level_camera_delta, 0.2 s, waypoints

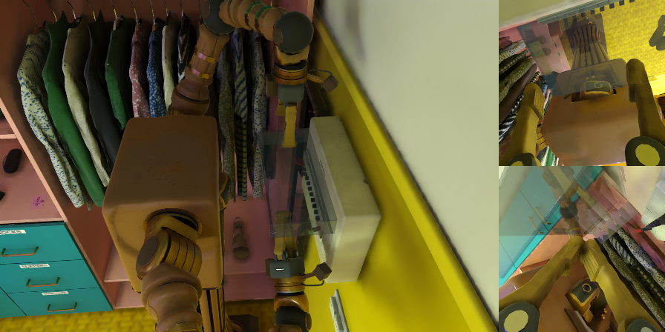R 71 606 490, -7 -57 82, 45 72 53, 0. L 78 478 644, 0 100 0, 7 0 -100, 100. Camera 2039, 0 68 73, 100 0 0

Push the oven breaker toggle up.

R520525479483504515501 L500500501500500500500
